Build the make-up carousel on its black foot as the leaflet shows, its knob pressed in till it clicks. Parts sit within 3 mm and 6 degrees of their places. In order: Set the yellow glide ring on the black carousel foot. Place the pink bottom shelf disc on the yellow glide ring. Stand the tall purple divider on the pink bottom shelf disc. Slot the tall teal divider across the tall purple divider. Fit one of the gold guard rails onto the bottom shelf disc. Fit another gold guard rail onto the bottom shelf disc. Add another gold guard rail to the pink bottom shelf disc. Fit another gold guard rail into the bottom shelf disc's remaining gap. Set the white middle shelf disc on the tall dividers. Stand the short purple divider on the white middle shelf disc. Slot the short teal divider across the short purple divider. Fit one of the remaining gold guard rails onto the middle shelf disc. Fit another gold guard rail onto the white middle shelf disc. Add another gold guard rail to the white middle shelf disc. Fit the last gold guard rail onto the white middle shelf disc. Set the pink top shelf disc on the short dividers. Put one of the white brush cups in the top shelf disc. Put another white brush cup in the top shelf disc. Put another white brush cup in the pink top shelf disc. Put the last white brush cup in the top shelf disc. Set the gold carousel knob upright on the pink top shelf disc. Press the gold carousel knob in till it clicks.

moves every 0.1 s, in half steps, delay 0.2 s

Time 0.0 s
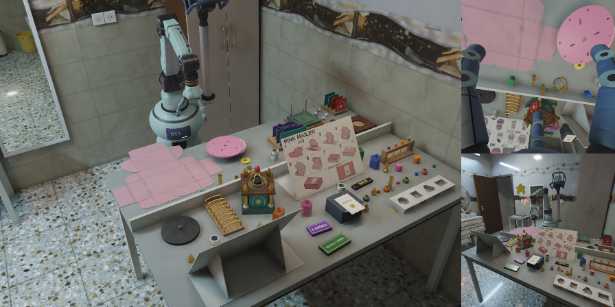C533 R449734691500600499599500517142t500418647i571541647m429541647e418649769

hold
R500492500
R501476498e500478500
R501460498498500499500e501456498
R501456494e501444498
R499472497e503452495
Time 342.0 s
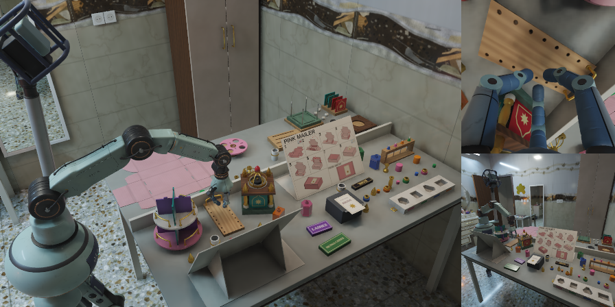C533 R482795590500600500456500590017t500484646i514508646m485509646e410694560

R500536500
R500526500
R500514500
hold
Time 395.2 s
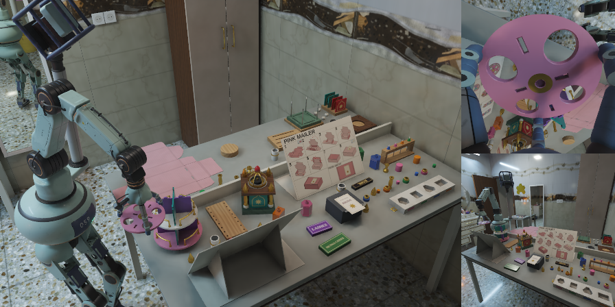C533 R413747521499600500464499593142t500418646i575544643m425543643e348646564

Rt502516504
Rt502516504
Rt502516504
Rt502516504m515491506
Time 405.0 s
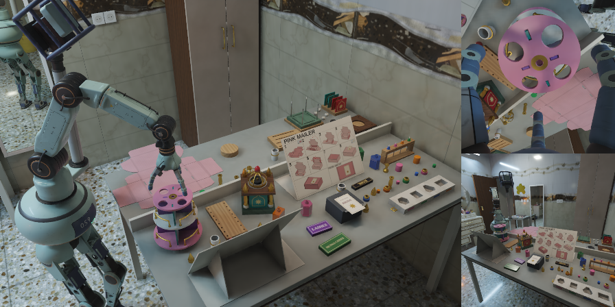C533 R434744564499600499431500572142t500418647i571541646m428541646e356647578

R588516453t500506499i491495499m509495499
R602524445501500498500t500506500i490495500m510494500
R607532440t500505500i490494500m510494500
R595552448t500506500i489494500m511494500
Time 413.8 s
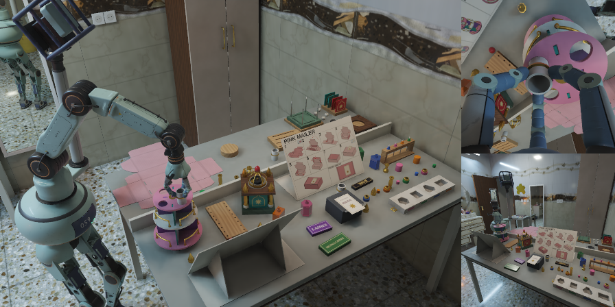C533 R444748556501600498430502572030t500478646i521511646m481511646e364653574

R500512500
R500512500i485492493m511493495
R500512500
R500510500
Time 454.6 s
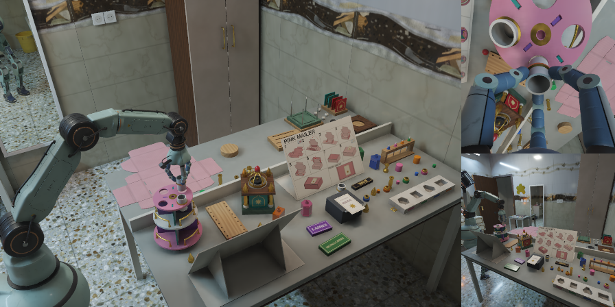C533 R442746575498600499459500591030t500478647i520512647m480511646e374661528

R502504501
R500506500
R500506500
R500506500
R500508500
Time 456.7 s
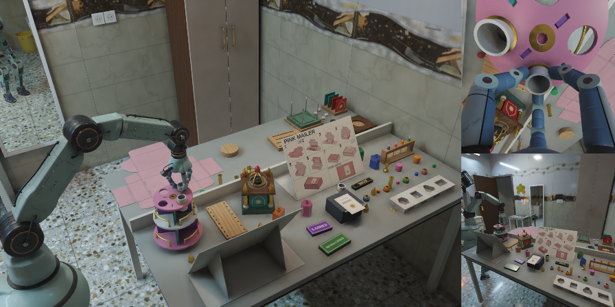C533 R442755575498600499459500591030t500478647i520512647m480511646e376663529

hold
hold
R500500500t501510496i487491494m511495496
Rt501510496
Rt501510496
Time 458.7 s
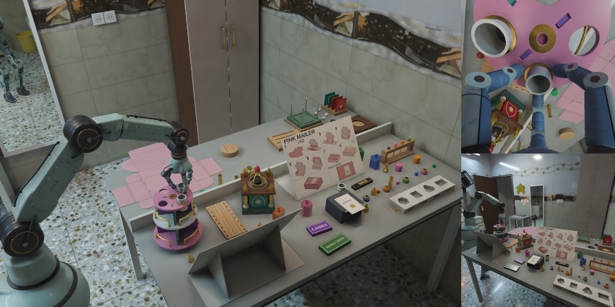C533 R442756575498600499459500591046t500469647i527515646m474515647e376664529

R448440519500488500500t500499500
R416440531501480498500
R395450540501476498500
R390462542500476500500
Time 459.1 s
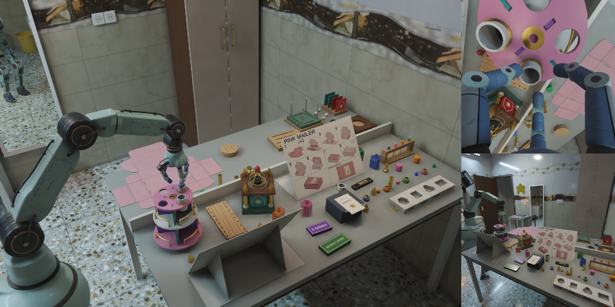C533 R437747577498600499455500589049t500467646i528516647m472516647e371659528

R395472540500476500500
R404478536502478501500
R419484530502482501500
R433486526500484500500
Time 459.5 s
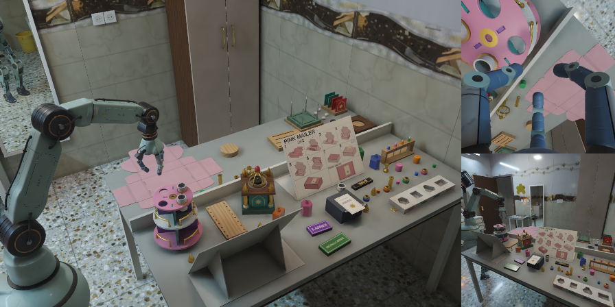C533 R413738585500600499440500580049t500468647i528516647m472516647e355649526

R447488521500486500500
R460490514499490502500
R480496507
hold
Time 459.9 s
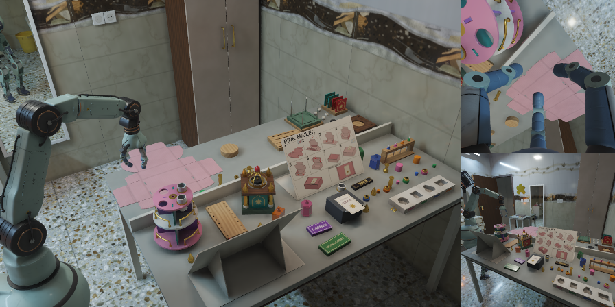C533 R397735591501600500430501571049t500468647i528516647m472516647e347646525

R500500500502500501500
hold
hold
hold
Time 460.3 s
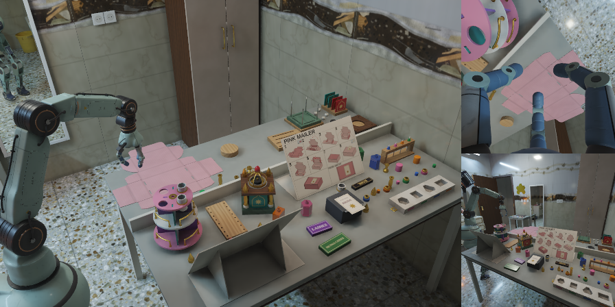C533 R395734592500600500429500570049t500468647i528516647m472516647e346645525

B498498499
B494495498
B489491497
B484487496
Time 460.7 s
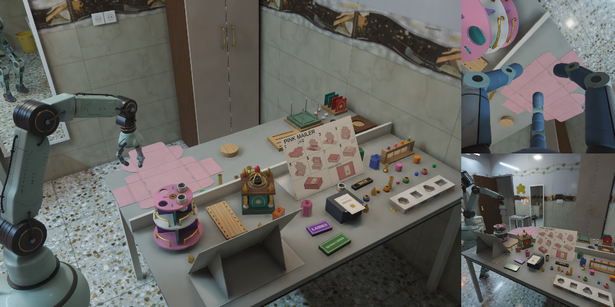C533 R395734591500600500429500570049t500468647i528516647m472516647e346645524

B480484495
B475480494
B472477493
B469474492
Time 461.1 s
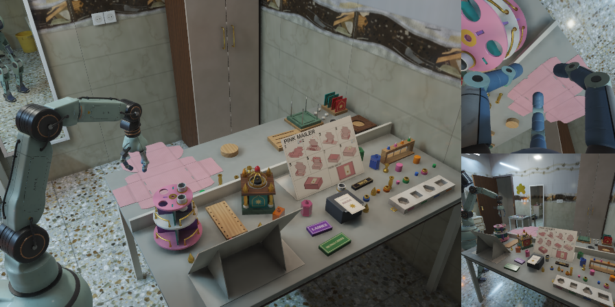C533 R402734582500600500430500571049t500468647i528516647m472516647e351645517

B465472491
B462470490
B460468489
B458466489
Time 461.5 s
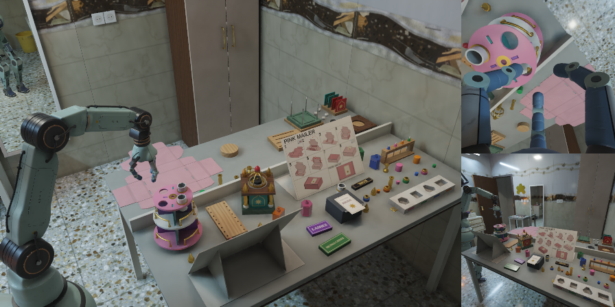C533 R414734564500600500432500573049t500468647i528516647m472516647e361645501

B456465489
B454464488
B454463488
B454463488
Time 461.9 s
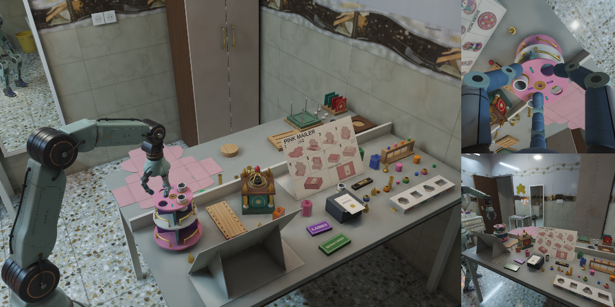C533 R429734540500600500434500575049t500468647i528516647m472516647e374645480

B453462488
B454463488
B455464488
B457465489
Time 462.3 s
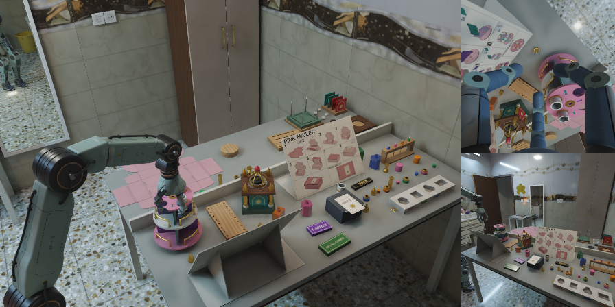C533 R445734513500600500437500578049t500468647i528516647m472516647e388645455

B458466489
B460468489
B462470490
B465472491
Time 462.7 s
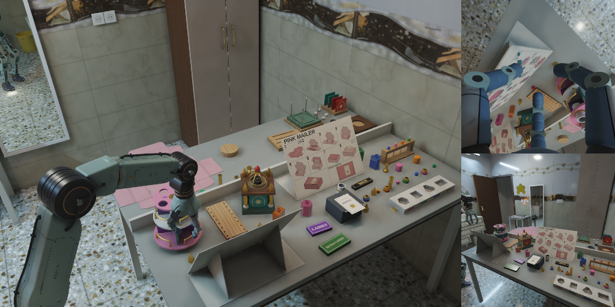C533 R459734488500600500440500580049t500468647i528516647m472516647e400645432

B468475492
B473478493
B477481494
B481484495
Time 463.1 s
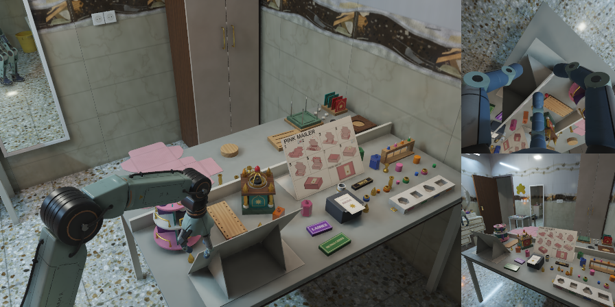C533 R469734468500600500442499581049t500468647i528516647m472516647e409645412

B485488496
B489491497
B494495498
B498498499
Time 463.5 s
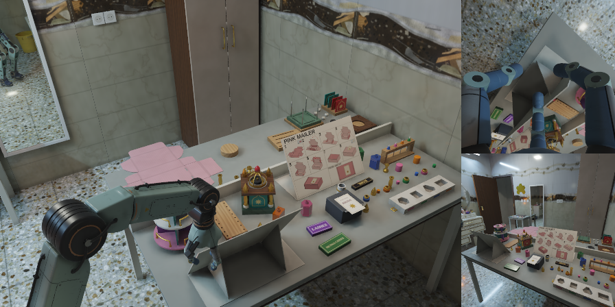C533 R474734457500600500443499582049t500468647i528516647m472516647e413645401

B500497497
B502493493
B503488489
B503484484
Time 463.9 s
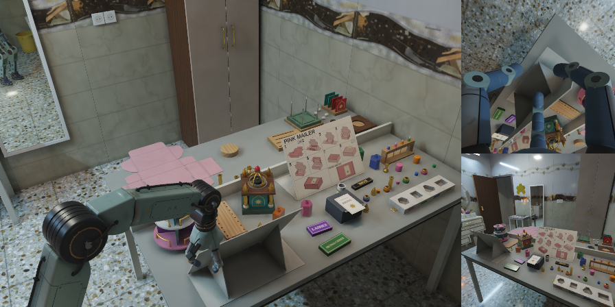C533 R476734455500600500444500583049t500468647i528516647m472516647e415645399

B503480480
B504476476
B505473473
B506470470
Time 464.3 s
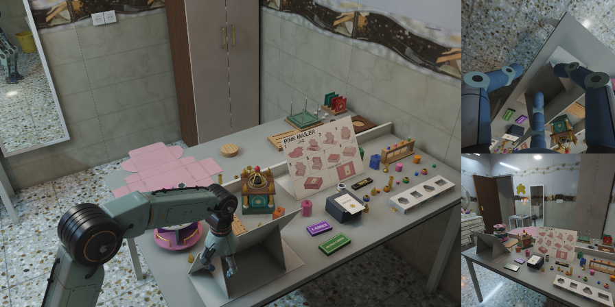C533 R488734449500600500448500586049t500468647i528516647m472516647e423645397

B506468468
B506466466
B506464464
B506463463
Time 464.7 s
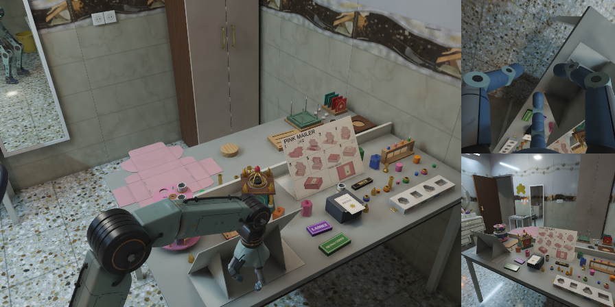C533 R509734438500600500457500590049t500468647i528516647m472516647e438645392

B506463463
B507463463
B507464464
B506464464
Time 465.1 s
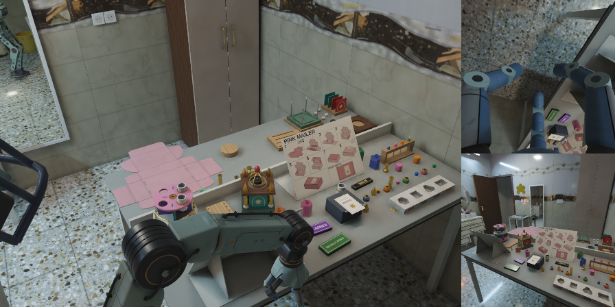C533 R533734420500600500467500594049t500468647i528516647m472516647e457645383

B506466466
B506468468
R500500500 B505471471
B505474474
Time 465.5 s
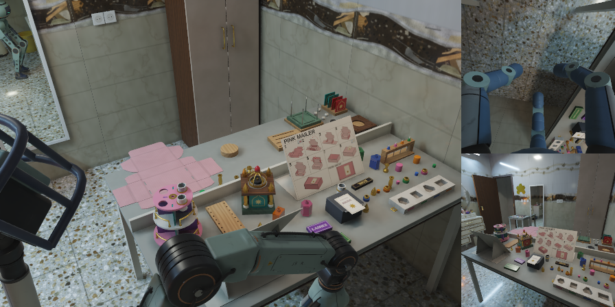C533 R553734401500600500477499597049t500468647i528516647m472516647e474645372

B504478478
B503481481
B503485485
B502490490
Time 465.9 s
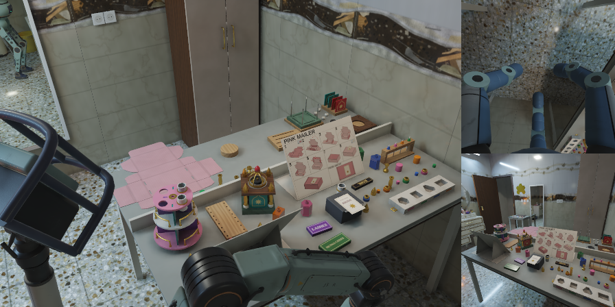C533 R566734387500600500485500599049t500468647i528516647m472516647e486645364

B501494494
hold
hold
hold
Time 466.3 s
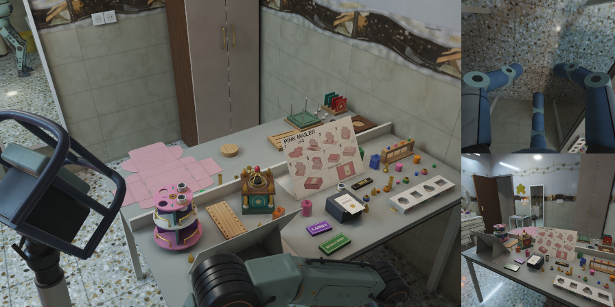C533 R570734381500600500488500599049t500468647i528516647m472516647e491645359

hold
hold
hold
B504499502
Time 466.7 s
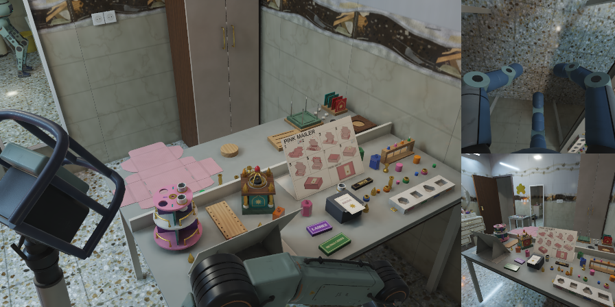C533 R570734382500600500488500599049t500468647i528516647m472516647e491645359

B510497506
B517494509
B523492513
B528490516
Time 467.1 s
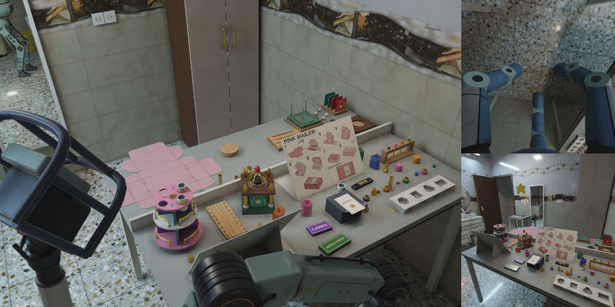C533 R572734384500600500486500599049t500468647i528516647m472516647e492645361

B534488519
B540486521
B545485525
B549484527
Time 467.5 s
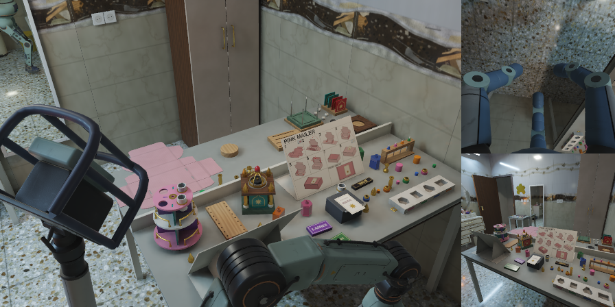C533 R582734396500600500481500598049t500468647i528516647m472516647e503645368

B554483530
B557482531
B560480533
B562479535
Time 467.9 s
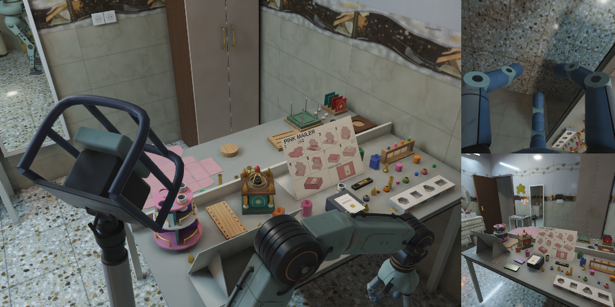C533 R599734419500600500473500596049t500468647i528516647m472516647e521645383

B565479537
B566479537
B568479537
B569478538
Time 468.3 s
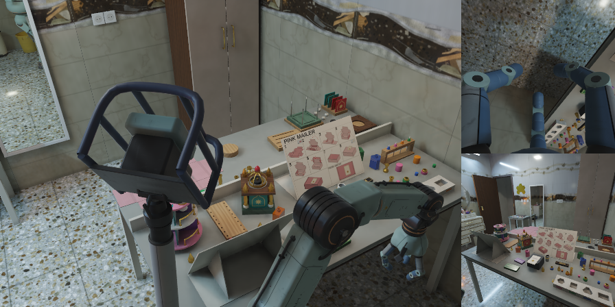C533 R616734448500600500463500593049t500468647i528516647m472516647e542645404

B568478537
B568478538
B565479536
B564480535
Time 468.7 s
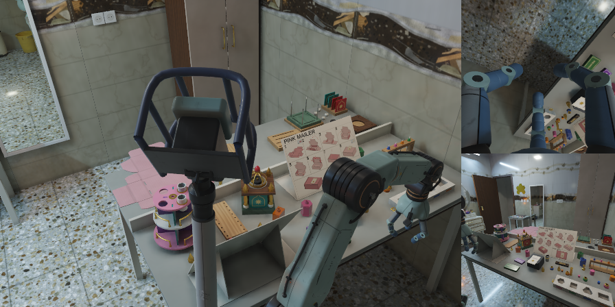C533 R631734482500600500452500588049t500468647i528516647m472516647e563645429

B561481534
B558481533
B555482530
B552483528
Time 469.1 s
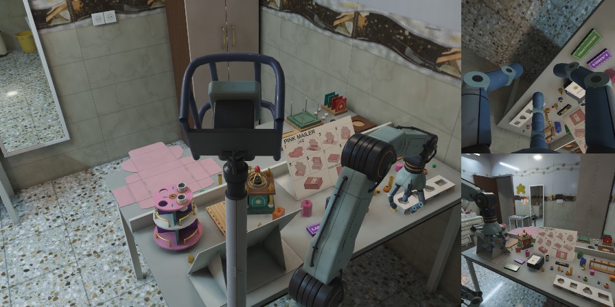C533 R641734515500600500443500582049t500468647i528516647m472516647e579645455

B546485526
B542486524
B537487521
B531489517
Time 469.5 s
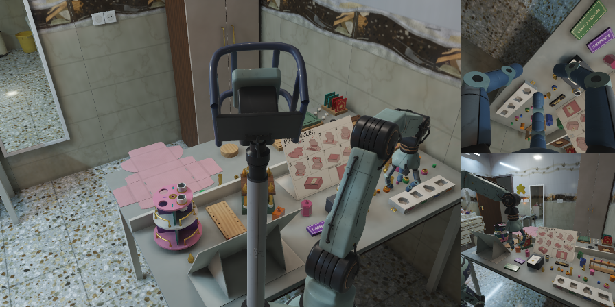C533 R646734542500600500436500577049t500468647i528516647m472516647e590645478

B526491514
B520493511
B513496507
B507498504
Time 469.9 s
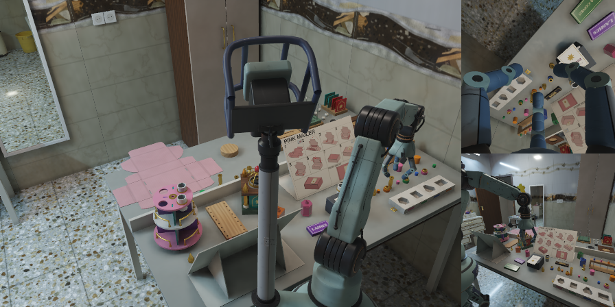C533 R649735558500600500432500574049t500468647i528516647m472516647e596645492

hold
hold
hold
hold
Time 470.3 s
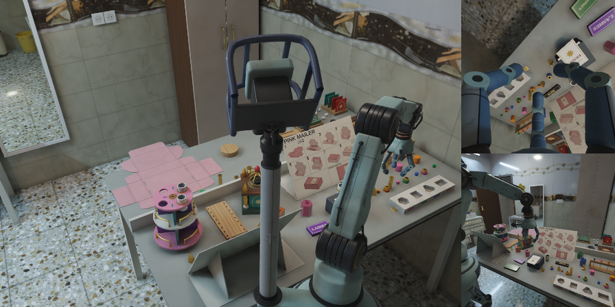C533 R649734561500600500432500573049t500468647i528516647m472516647e598645496

hold
R492516518500498500500
R483534539500494500500
R474554559500490500500
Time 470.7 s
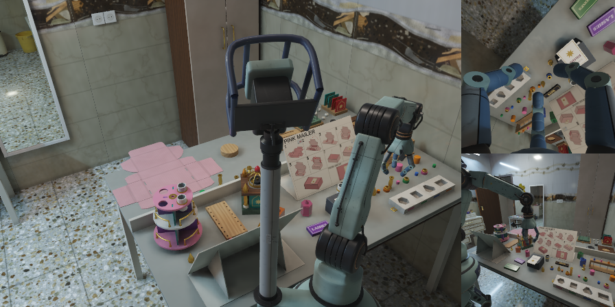C533 R649735561500600500431500573049t500468647i528516647m472516647e597645496

R467566576500488500500
R462574584500488500500
R460578588500488500500
R459580589503488499500
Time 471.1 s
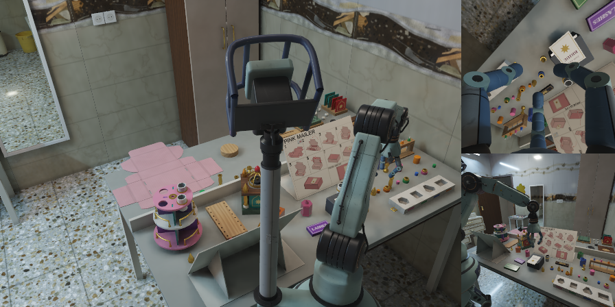C533 R642747575500600500426500567049t500468647i528516647m472516647e599651505

R460580588503486499500
R461578586502486501500
R464574585502488501500
R467566576503490499500
